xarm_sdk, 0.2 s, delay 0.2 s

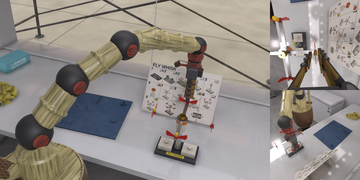R 684 -420 259, -1 0 -100, 100 5 -1, 24. Base. Camera -560 -587 1094, 78 29 -55, 37 -93 4
arm.set_servo_cartesian([684.5, -420.2, 259.3, -179.5, -0.1, 93.0])
arm.set_gripper_position(152)
base.move(0.0, 0.0, 0.0)

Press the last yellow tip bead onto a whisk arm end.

arm.set_servo_cartesian([682.0, -354.7, 297.1, -180.0, -0.1, 97.6])
arm.set_gripper_position(171)
base.move(0.0, -0.1, 0.0)
